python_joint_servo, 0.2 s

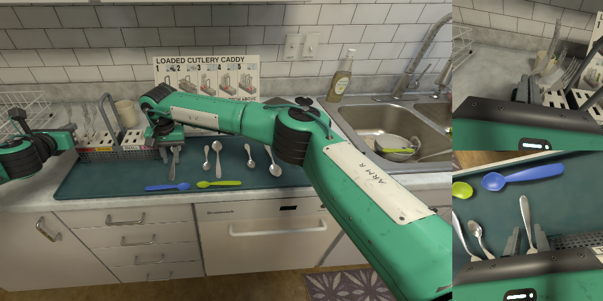R joints 88 -9 -93 54 -90 87 -118, 655 151 963, 0 0 -100, -2 100 0, 26. L joints 85 74 -99 106 0 -32 -89, 718 459 1059, 97 1 -24, 1 -100 -2, 2. Torso joints 647. Base. Head -3 41. Camera 140 -2 1446, 75 -4 -66, -6 -100 0
right.servo_j([1.539, -0.150, -1.617, 0.943, -1.579, 1.517, -2.065])
right.gripper.move(0.026)
left.servo_j([1.488, 1.298, -1.726, 1.852, 0.008, -0.564, -1.560])
left.gripper.move(0.002)
torso.move(0.647)
base.move(0.000, 0.000, 0.000)
head.move(-0.057, 0.719)

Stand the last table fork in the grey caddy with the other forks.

right.servo_j([1.513, -0.152, -1.632, 0.939, -1.593, 1.492, -2.066])
left.servo_j([1.418, 1.282, -1.709, 1.839, -0.109, -0.578, -1.485])
left.gripper.move(0.000)
